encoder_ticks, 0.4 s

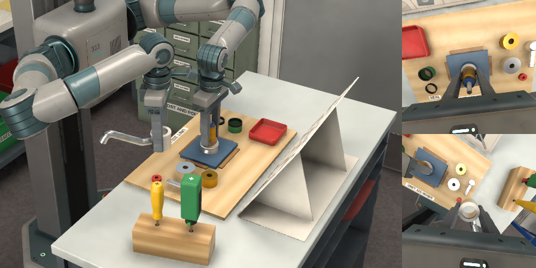R joints 111 54 -85 108 -72 106 -146, 537 -313 179, 2 1 -100, 39 -92 0, 53. L joints 107 6 -97 92 -74 84 -95, 554 -81 65, -1 0 -100, 1 -100 0, 43. Torso joints 595. Camera 1344 -1508 1150, -42 72 -55, 86 51 1
3312,2660,1082,3278,1234,3251,390,53,3261,2115,944,3090,1212,3008,962,43,595

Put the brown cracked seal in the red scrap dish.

3313,2658,1081,3277,1235,3254,391,43,3315,2113,983,3051,1266,3064,937,33,596
